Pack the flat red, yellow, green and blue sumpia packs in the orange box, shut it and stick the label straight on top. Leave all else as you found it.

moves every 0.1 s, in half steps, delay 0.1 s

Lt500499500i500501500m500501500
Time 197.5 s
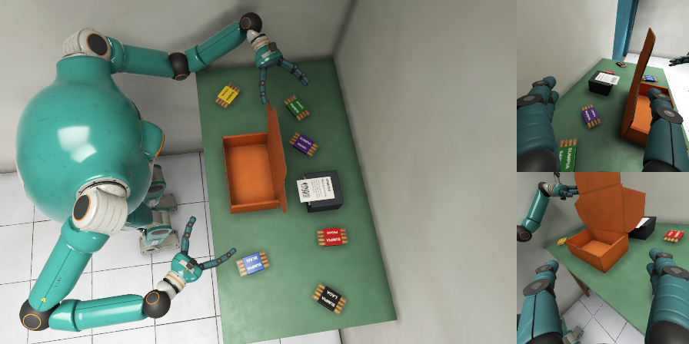C569 R479789306556524579578517439126t500425646i512574647m488574647e372778255 L534767417545523414411501454126t500575645i512426647m488426647e446794456

L494506498500494500500t500491500i500509500m500509500
L484516495500486502500t500488500i500512500m500512500
L473530486498476502500t500489500i500511500m500511500
L465538478498470500500t500491500i500511500m500511500
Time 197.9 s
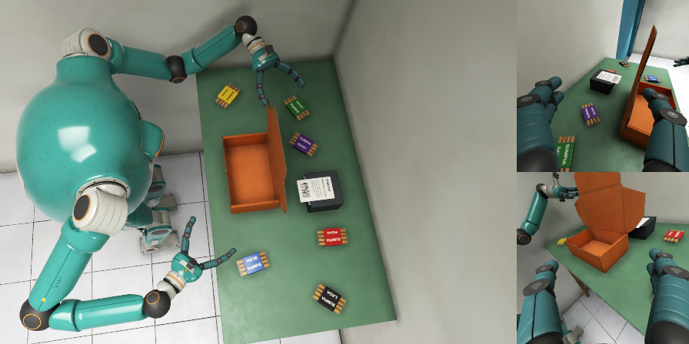C569 R479789306556524579578517439126t500425646i512574647m488574647e372778255 L531771416554523419417500445110t500564646i512437647m488437647e440800454

L464542470498468500500t500493500i500510500m500510500
L466544466496466500500t500494500i500504500m500504500
L470546464496466500500t500494500i500504500m500504500
L474544466498466500500t500502500
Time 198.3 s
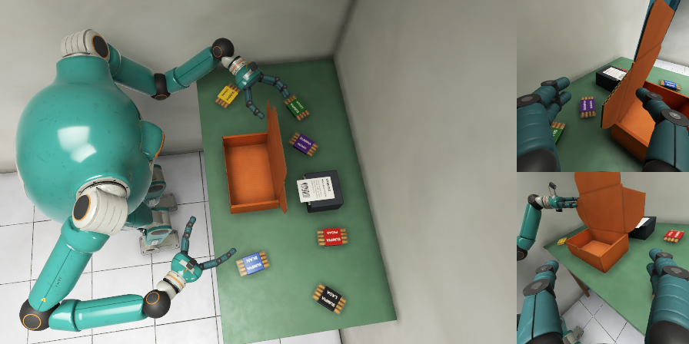C569 R479789306556524579578517439126t500425646i512574647m488574647e372778255 L524780409573522435434498425094t500556646i512445647m488445647e423814442

L481536487502468504500t500494501i500510500m500510500
L493526518505470510500t500498500i500502500m500502500
L492518542507470514500t500495500i500503500m500503500
L479512555507468514500t500500499i500497500m500497500
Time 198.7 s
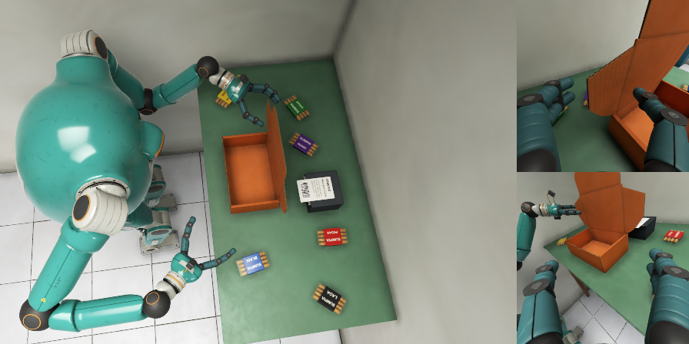C569 R479789306556524579578517439126t500425646i512574647m488574647e372778255 L522786410584527452451498413086t500553646i512450647m488450647e416818434

L465508558505468510500
L457504550504468508500
L459500544504466506500
L463496542504466506500
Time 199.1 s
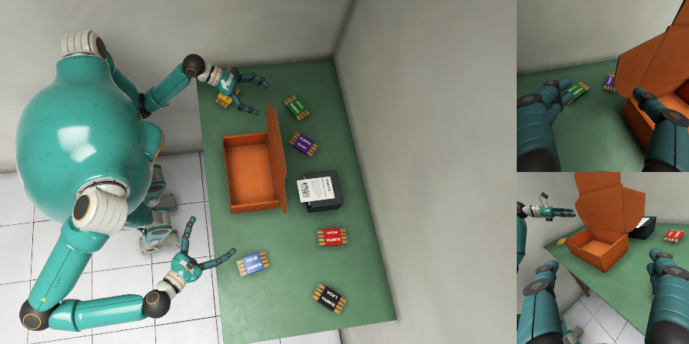C569 R479789306556524579578517439126t500425646i512574647m488574647e372778255 L514788423590535475474498403088t500553646i512448647m488448647e410820430

L467494542504466506500
L472492540502466506500
L476494533502470504500
L479498523502478504500
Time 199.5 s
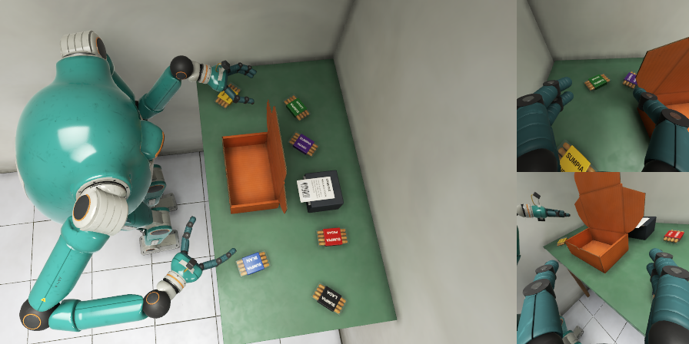C569 R479789306556524579578517439126t500425646i512574647m488574647e372778255 L507786433592539499500499400088t500553646i512448647m488448647e407820423

L487500515502486504500
L496500506
hold
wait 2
Le497502516
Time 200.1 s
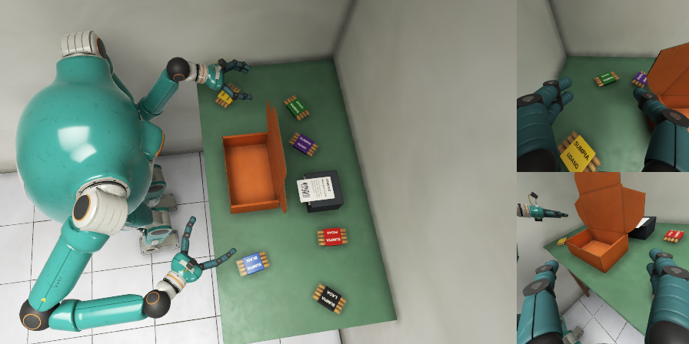C569 R479789306556524579578517439126t500425646i512574647m488574647e372778256 L505786435591541508508500400088t500553646i512448647m488448647e406820419

Le496504528
hold
hold
L500500500
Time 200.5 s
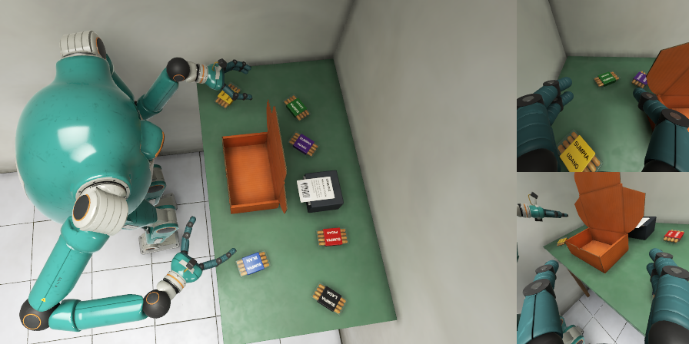C569 R479789306556524579578517439126t500425646i512574647m488574647e372778256 L505786435591541508508500400088t500553646i512448647m488448647e406820423

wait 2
B498499499
B491494495
B480486488
B470478482
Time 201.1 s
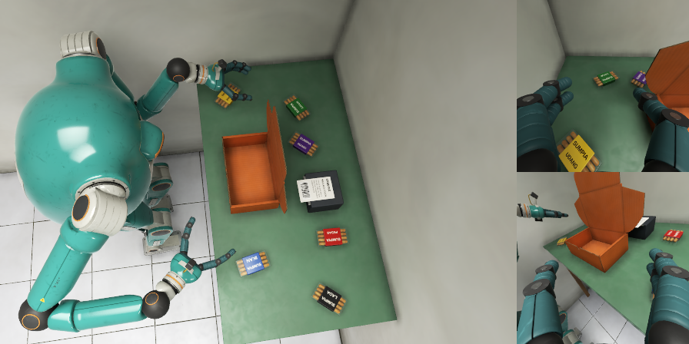C569 R478789305557525579577517439126t500425646i512574647m488574647e370778254 L505787434591541507508500400088t500553646i512448647m488448647e405820421

B462473478
B459471477
B460472477
B465475480
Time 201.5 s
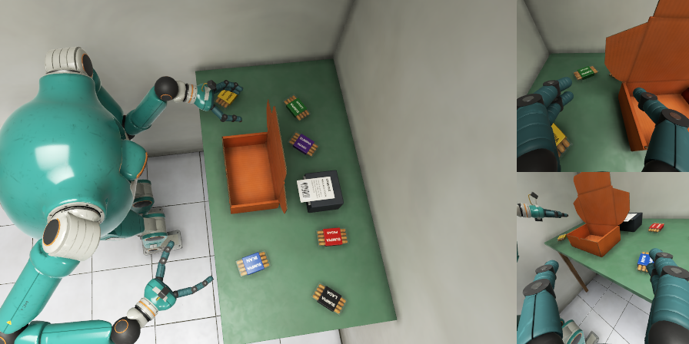C569 R459789281562524575573517434126t500425646i512574647m488574647e345778238 L495786409591541501500500400088t500553646i512448647m488448647e393820402

B473480484
B484488490
hold
hold
